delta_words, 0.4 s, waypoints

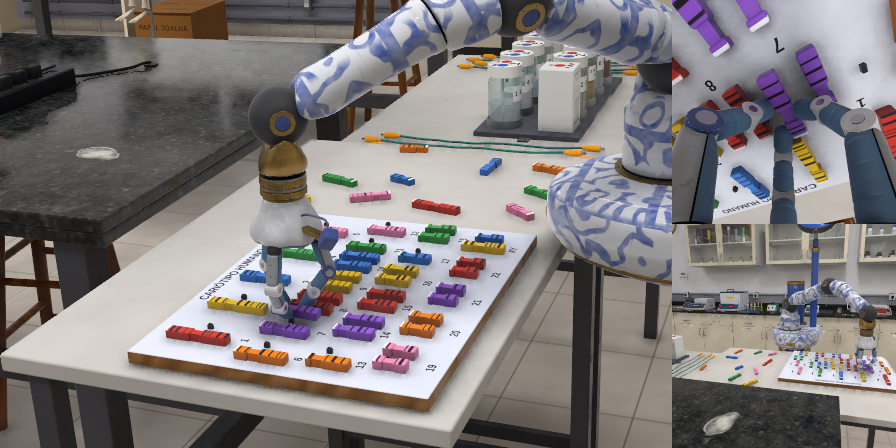R -92 609 1326, -1 100 0, -99 -1 -14, 19, tips 0 -18 146, 15 9 146, -16 8 146. Base. Camera 1506, -2 35 93, 100 5 0

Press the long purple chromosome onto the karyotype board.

R down 8 cw 1 close 14t500502500i496498498m504500499 B500500500
